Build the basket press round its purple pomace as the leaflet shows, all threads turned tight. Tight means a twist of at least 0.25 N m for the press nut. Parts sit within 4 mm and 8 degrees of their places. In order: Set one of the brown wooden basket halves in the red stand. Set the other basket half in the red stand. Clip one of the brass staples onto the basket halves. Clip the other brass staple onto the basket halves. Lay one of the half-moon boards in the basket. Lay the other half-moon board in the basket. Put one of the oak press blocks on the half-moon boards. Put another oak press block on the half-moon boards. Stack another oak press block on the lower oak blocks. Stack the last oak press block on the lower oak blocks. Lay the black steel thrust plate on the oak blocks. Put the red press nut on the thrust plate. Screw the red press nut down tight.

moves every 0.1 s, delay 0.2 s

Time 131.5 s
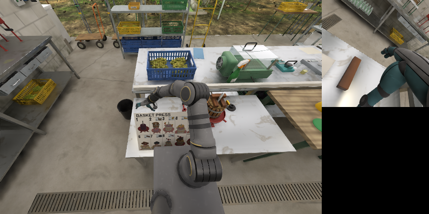C555 R473678365499599490401501515081t513470590i518609591m503610592e536581321

hold
R500502499500499500500
hold
hold
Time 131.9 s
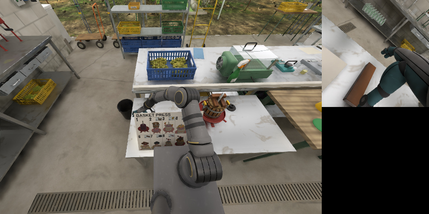C555 R467689360500599488400500499081t513470590i518609591m503610592e532591325

R501512501
R501525501
R501532500
R501527500
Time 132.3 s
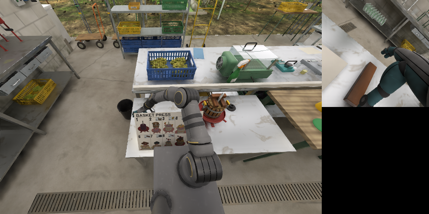C555 R467691360500599488400500499081t513470590i518609591m503610592e532591325

R501517500
hold
hold
R500499500
